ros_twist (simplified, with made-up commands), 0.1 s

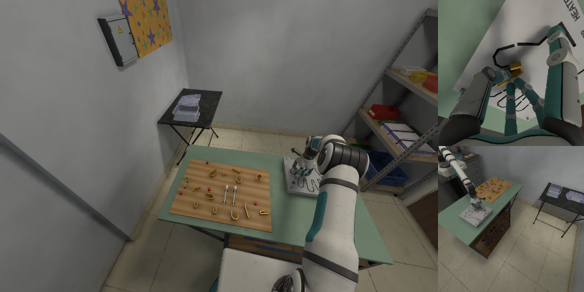R 716 -180 893, 0 -4 -100, -21 -98 4, 12, tips 0 -13 146, 92 -30 144, 8 11 146, -9 12 147, -91 -30 144. Base. Head 11 44. Camera 25 202 1713, 70 14 -70, 20 -98 0

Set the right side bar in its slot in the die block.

twist: {linear: {x: -0.022, y: 0.063, z: 0.059}, angular: {x: 0.04, y: 0.01, z: 0.26}}
gripper: {position: 0.012}
thumb: {thumb_x: 0.000, thumb_y: 0.000, thumb_z: 0.000}
index: {index_x: 0.037, index_y: -0.013, index_z: -0.029}
middle: {middle_x: 0.000, middle_y: 0.000, middle_z: 0.000}
ring: {ring_x: 0.000, ring_y: 0.000, ring_z: 0.000}
little: {little_x: -0.037, little_y: -0.014, little_z: -0.029}
cmd_vel: {linear: {x: 0.000, y: 0.000}, angular: {z: 0.00}}
head: {pan: 0.00, tilt: 0.00}
